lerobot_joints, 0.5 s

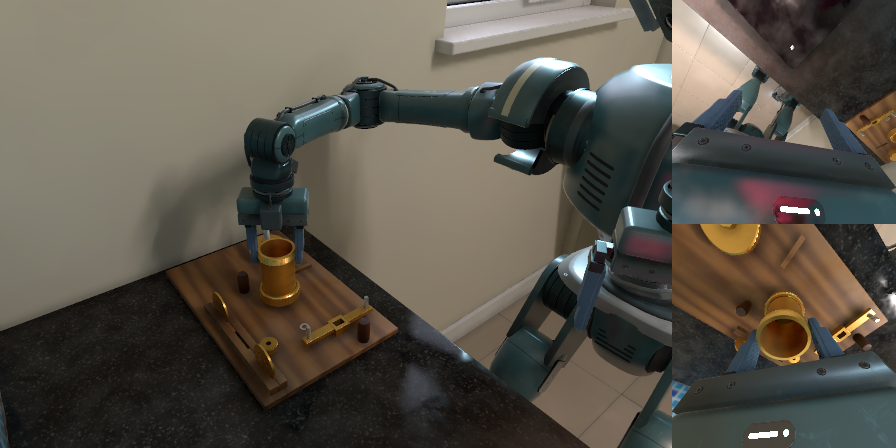R joints 66 73 -63 100 83 -94 152, 436 -414 110, 2 0 -100, -79 61 -2, 65. L joints 120 36 -93 125 -62 88 -63, 307 97 248, 1 0 -100, 48 -88 0, 110. Torso joints 373. Base. Camera 758 184 586, -51 -68 -52, -80 60 -1
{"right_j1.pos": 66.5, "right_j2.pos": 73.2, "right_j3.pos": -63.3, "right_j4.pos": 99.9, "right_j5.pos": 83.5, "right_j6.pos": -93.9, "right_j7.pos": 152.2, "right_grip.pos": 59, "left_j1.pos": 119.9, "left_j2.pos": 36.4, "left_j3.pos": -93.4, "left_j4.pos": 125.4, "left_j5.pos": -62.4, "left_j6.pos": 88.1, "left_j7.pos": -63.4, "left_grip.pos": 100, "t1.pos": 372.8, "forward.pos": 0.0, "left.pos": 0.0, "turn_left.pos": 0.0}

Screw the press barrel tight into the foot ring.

{"right_j1.pos": 65.3, "right_j2.pos": 74.1, "right_j3.pos": -63.6, "right_j4.pos": 100.1, "right_j5.pos": 83.2, "right_j6.pos": -92.8, "right_j7.pos": 148.0, "right_grip.pos": 50, "left_j1.pos": 119.8, "left_j2.pos": 36.5, "left_j3.pos": -93.4, "left_j4.pos": 125.6, "left_j5.pos": -62.5, "left_j6.pos": 88.1, "left_j7.pos": -63.4, "left_grip.pos": 100, "t1.pos": 373.1, "forward.pos": -0.1, "left.pos": -0.1, "turn_left.pos": 0.0}
